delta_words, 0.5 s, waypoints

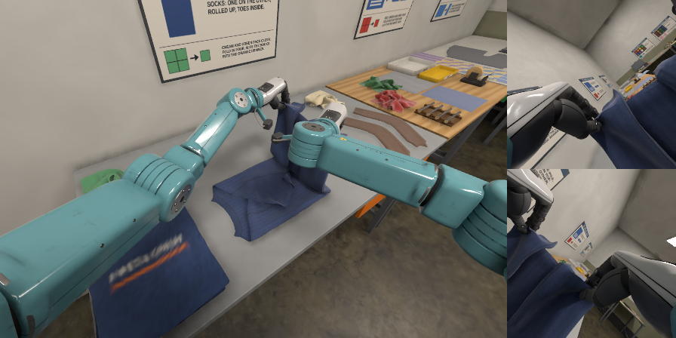R 212 320 495, 38 77 52, 46 -64 61, 3, tips 16 34 125, 22 52 126, 4 52 127. L 100 319 654, 47 71 53, -46 71 -54, 1, tips 14 -34 125, 22 -50 126, 4 -51 127. Base. Head 14 43. Camera 1397, 0 68 73, 100 0 0

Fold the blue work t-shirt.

R up 15 tipnear 1 close 3t504540479i496471484m501482490 L up 14 tipaway 1 close 1t507458478i495528485m502517490 B500500500 E503499
